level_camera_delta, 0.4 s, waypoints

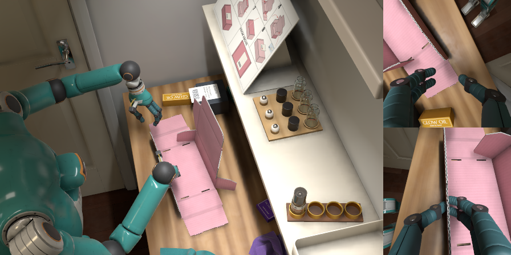R -184 1549 1001, -7 86 51, 94 -12 32, 0, tips 0 -7 144, 12 7 146, -12 6 145. L -254 1511 1231, 17 97 -16, -92 21 33, 43, tips 0 30 145, 12 -29 147, -12 -30 147. Base. Camera 1595, -5 79 62, 100 6 0

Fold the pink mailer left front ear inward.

R500515499498500501500t500523487i500481491m500483492 L464501502530562494499t500500500i500500500m500501499 B500500500
